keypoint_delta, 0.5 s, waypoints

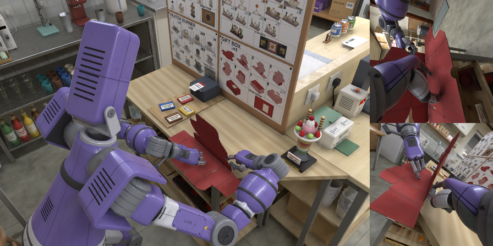R 162 929 759, -16 96 23, -54 -28 80, 0, tips 33 78 95, 30 108 122, 5 40 64, -10 38 59. L -10 935 831, 28 75 60, -91 1 41, 38, tips 14 -10 124, 15 -84 125, 6 -43 74, -10 -40 66. Base. Camera 1800, -4 66 75, 100 6 0

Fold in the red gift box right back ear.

R470506477506501506508497517i498502500m500499501r500500500 L512487526480537448472538452t509497501i502498500m500500500r500500500 B500500500
